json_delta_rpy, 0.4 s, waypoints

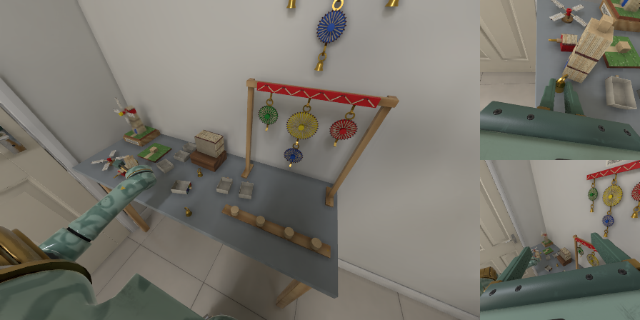R 340 -114 665, 54 84 -8, 84 -53 9, 110. L 376 631 54, 18 75 -64, 97 -24 -1, 17. Base. Head 24 42. Camera 148 34 585, 68 30 -67, 41 -91 0

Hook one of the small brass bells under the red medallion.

{"right": {"position": {"x": 0.3, "y": -0.1, "z": -0.2}}, "left": {"position": {"x": 18.9, "y": -43.1, "z": 43.6}, "rotation": {"roll": -0.1, "pitch": -0.1, "yaw": -8.3}, "grip": 0.11}}
